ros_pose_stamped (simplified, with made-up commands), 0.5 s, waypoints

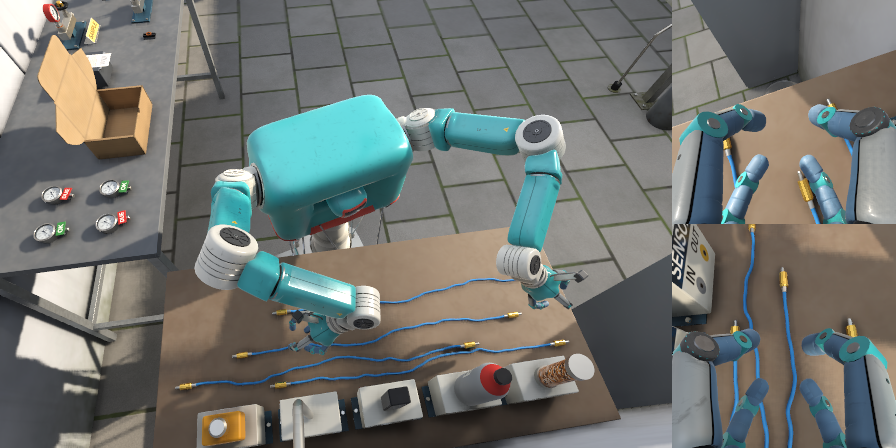R 432 -249 118, -16 -64 -75, -46 72 -52, 50, tips 0 -34 123, 28 0 122, 0 29 122, -28 0 122. L 585 358 135, 35 59 -72, 90 1 44, 50, tips 0 35 122, 28 0 122, 0 -28 122, -29 0 122. Base. Camera 662 -254 1036, -46 19 -87, 39 92 0
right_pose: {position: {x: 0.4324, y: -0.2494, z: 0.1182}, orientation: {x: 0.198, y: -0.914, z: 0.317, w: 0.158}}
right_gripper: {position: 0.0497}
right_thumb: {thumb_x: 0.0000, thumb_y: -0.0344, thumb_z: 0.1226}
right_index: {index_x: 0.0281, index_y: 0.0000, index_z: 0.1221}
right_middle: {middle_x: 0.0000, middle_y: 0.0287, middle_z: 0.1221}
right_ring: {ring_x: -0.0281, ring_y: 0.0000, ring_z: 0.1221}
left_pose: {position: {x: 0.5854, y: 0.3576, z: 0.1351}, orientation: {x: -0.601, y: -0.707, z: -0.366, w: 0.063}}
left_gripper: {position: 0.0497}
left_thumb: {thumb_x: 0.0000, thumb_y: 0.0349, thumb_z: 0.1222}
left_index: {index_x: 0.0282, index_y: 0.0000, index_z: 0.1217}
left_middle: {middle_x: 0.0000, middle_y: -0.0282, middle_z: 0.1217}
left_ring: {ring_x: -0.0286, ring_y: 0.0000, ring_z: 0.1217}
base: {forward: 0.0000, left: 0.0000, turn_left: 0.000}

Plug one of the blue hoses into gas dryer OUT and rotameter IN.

right_pose: {position: {x: 0.4749, y: -0.3038, z: 0.0721}, orientation: {x: 0.233, y: -0.878, z: 0.375, w: 0.186}}
right_gripper: {position: 0.0554}
right_thumb: {thumb_x: 0.0000, thumb_y: -0.0347, thumb_z: 0.1234}
right_index: {index_x: 0.0339, index_y: 0.0000, index_z: 0.1235}
right_middle: {middle_x: 0.0000, middle_y: 0.0345, middle_z: 0.1234}
right_ring: {ring_x: -0.0339, ring_y: 0.0000, ring_z: 0.1235}
left_pose: {position: {x: 0.6543, y: 0.3516, z: 0.0783}, orientation: {x: -0.449, y: -0.791, z: -0.410, w: 0.069}}
left_gripper: {position: 0.0547}
left_thumb: {thumb_x: 0.0000, thumb_y: 0.0340, thumb_z: 0.1232}
left_index: {index_x: 0.0342, index_y: 0.0000, index_z: 0.1234}
left_middle: {middle_x: 0.0000, middle_y: -0.0345, middle_z: 0.1234}
left_ring: {ring_x: -0.0347, ring_y: 0.0000, ring_z: 0.1234}
